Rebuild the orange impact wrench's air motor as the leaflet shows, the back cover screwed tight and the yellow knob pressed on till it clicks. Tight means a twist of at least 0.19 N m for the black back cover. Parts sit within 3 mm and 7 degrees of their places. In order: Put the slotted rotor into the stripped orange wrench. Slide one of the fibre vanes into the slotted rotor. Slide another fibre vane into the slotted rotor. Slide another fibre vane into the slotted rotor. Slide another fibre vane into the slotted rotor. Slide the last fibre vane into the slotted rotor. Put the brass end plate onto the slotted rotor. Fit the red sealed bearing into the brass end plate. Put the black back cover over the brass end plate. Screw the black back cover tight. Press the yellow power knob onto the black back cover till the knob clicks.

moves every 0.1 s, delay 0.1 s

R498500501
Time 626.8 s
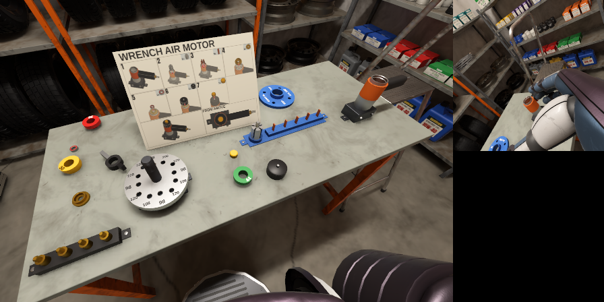C552 R604522302446529579584513553081t513490603i518589604m503590605r489590602l476588586e602561214

R497499502
R492496506501497504500
R482491512502493509500e505494508
R471486520503489516500e508490514
R459481526503485524500e510486518
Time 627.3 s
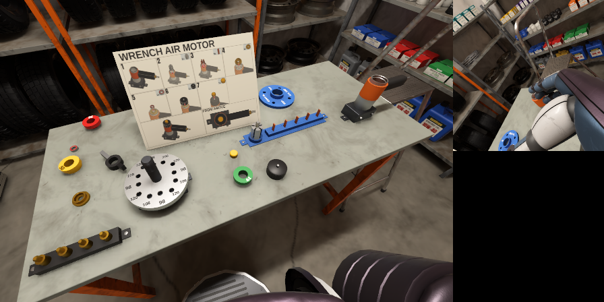C552 R599520305439523576579519558081t513490603i518589604m503590605r489590602l476588586e603560215

R449476529501481532500e512484524
R442473530498478540500e513483533
R436471531492475548500e513482539
R434471532484473555500
R435472533474471562500
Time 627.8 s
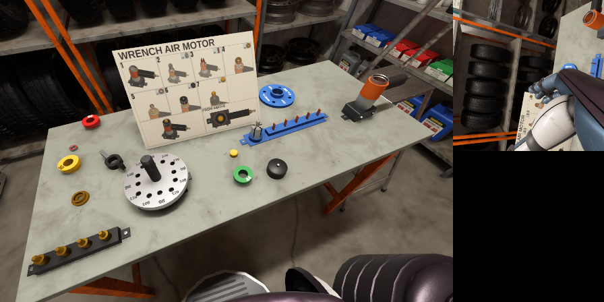C552 R571505319417473549525560576081t513490603i518589604m503590605r489590602l476588586e609550229

R438477535464470567500e504484554
R443484540453471569500
R447494546443472568500
R451503549439474566500
R460508548444481559500
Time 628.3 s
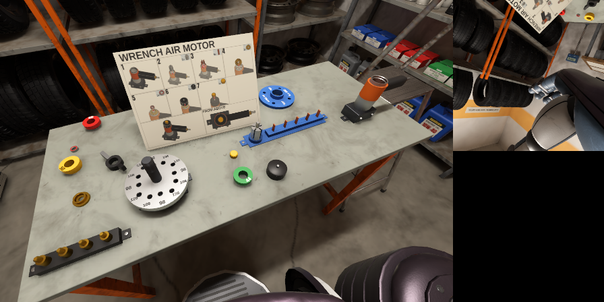C552 R543496340459431560416554506081t513490603i518589604m503590605r489590602l476588586e611544259

R469514543451491550500
R474526539453498542500
R475541534452501535500
R475554528451502530500
R474564519450502524500
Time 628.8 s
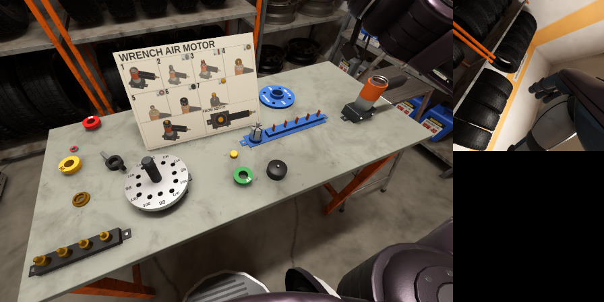C552 R530511362492485599407466487081t513490603i518589604m503590605r489590602l476588586e605546281

R475568509452502518500
R476566499456501513500
R479559491462501508500
R481552486467500505500
R485540485474500503500
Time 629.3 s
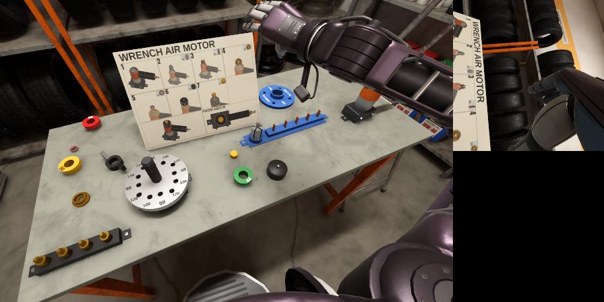C552 R518546364490557582420447527081t513490603i518589604m503590605r489590602l476588586e599549291

R490528487481500501500e492524508
R493517491489500500500e487548511
R497509496495500500500e489537507
hold
hold
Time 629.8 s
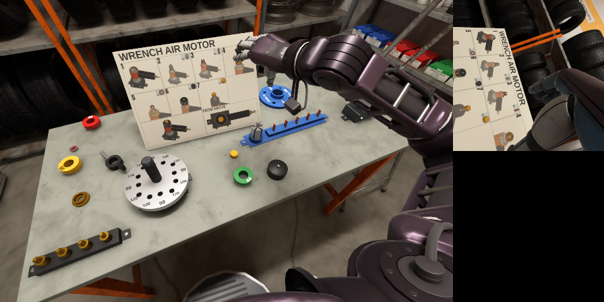C552 R515558359488574566421453539081t513490603i518589604m503590605r489590602l476588586e594561295

hold
hold
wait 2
R498499499
hold
R498499499
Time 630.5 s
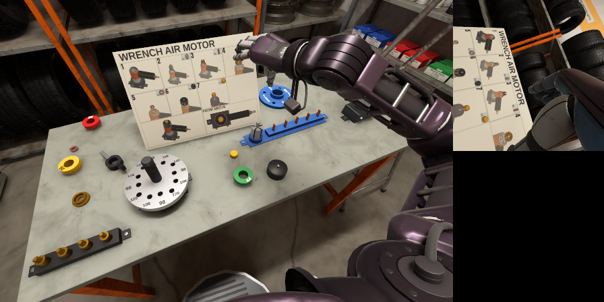C552 R515558359488574566421453539081t513490603i518589604m503590605r489590602l476588586e594561296

hold
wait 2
R499496499e501495499
R499488499e501487499
R499479499e501480499
R499475499e501476499
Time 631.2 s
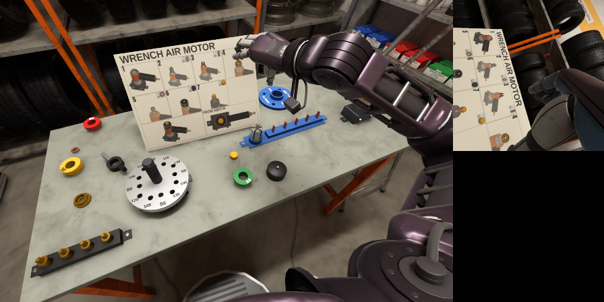C552 R514557359488574566421453539081t513490603i518589604m503590605r489590602l476588586e594562296

R499475499e501475499
R499478499e501477498
R499485499e500484499
Re502492498
hold
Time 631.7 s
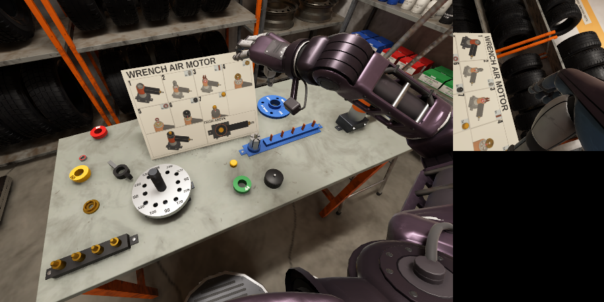C552 R514557359488574566421453539081t513490603i518589604m503590605r489590602l476588586e594562296

hold
R499499500
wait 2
B500497500
B501490499
B502482497
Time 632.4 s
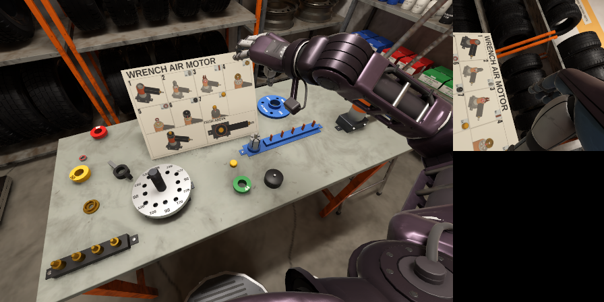C552 R515557359488574566421453539081t513490603i518589604m503590605r489590602l476588586e595561296

B503474496
B504466495
B505459494
B505454493
B505449492
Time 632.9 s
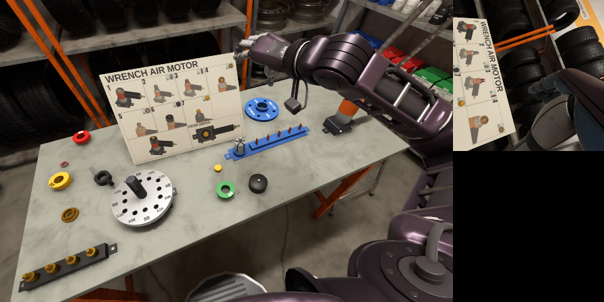C552 R515557359488574566421453539081t513490603i518589604m503590605r489590602l476588586e595561296

B506445492
B506442492
B506440491
B506440491
B506440491
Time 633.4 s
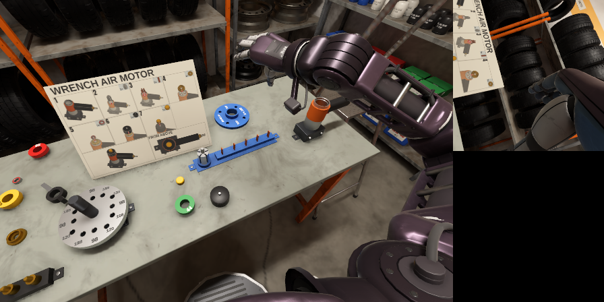C552 R515557359488574566421453539081t513490603i518589604m503590605r489590602l476588586e594561296

B506442491
B506444492
B506448492
B505454493
B504460494
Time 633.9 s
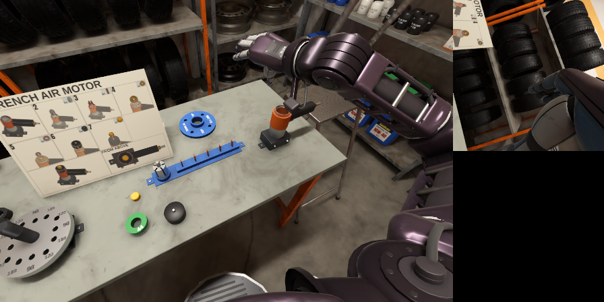C552 R514557359488574566421453539081t513490603i518589604m503590605r489590602l476588586e594561296

B504466495
B503473496
B502481497
B501489498
hold
